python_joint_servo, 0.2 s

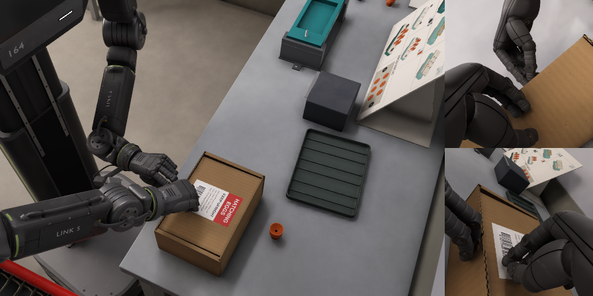R joints 68 36 -111 99 50 -9 16, 447 -6 97, 9 24 -97, 33 91 26, 0, tips 14 40 101, 21 44 106, 4 34 101, -8 35 50, -18 34 46. L joints -6 10 -60 84 -101 -68 111, 389 14 60, 83 8 -56, -56 -5 -83, 19, tips 13 -23 104, 20 -55 105, 6 -56 105, -9 -34 55, -18 -33 50. Torso joints 902. Base. Camera 797 -353 989, -34 46 -82, 80 60 0
right.servo_j([1.195, 0.630, -1.941, 1.727, 0.869, -0.164, 0.284])
right.gripper.move(0.000)
right.move_thumb(0.014, 0.040, 0.101)
right.move_index(0.021, 0.044, 0.106)
right.move_middle(0.004, 0.034, 0.101)
right.move_ring(-0.008, 0.035, 0.050)
right.move_little(-0.018, 0.034, 0.046)
left.servo_j([-0.100, 0.180, -1.040, 1.462, -1.760, -1.187, 1.935])
left.gripper.move(0.019)
left.move_thumb(0.013, -0.023, 0.104)
left.move_index(0.020, -0.055, 0.105)
left.move_middle(0.006, -0.056, 0.105)
left.move_ring(-0.009, -0.034, 0.055)
left.move_little(-0.018, -0.033, 0.050)
torso.move(0.902)
base.move(0.000, 0.000, 0.000)

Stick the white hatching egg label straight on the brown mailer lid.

right.servo_j([1.152, 0.693, -1.855, 1.825, 0.792, -0.245, 0.326])
right.move_thumb(0.011, 0.037, 0.101)
right.move_index(0.021, 0.042, 0.105)
right.move_middle(0.004, 0.040, 0.105)
right.move_little(-0.017, 0.034, 0.045)
left.servo_j([-0.151, 0.252, -1.037, 1.598, -1.730, -1.154, 1.871])
left.move_index(0.020, -0.054, 0.105)
left.move_middle(0.005, -0.055, 0.105)
left.move_ring(-0.009, -0.034, 0.054)
left.move_little(-0.018, -0.033, 0.049)
